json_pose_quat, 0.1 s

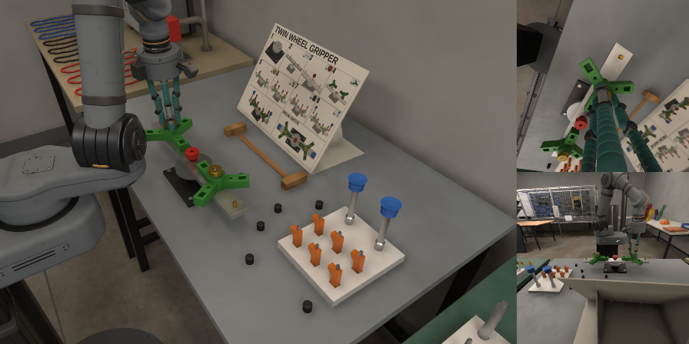R 411 190 978, 1 1 -100, 30 95 1, 30. Base. Camera 106 -686 1523, 43 65 -63, 83 -56 0
{"arm": {"position": [0.411, 0.190, 0.978], "rotation": [0.005, 0.152, 0.988, 0.005], "gripper": 0.030}, "base": [0.000, 0.000, 0.000]}

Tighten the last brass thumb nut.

{"arm": {"position": [0.410, 0.189, 0.978], "rotation": [0.003, 0.384, 0.923, 0.006], "gripper": 0.018}}
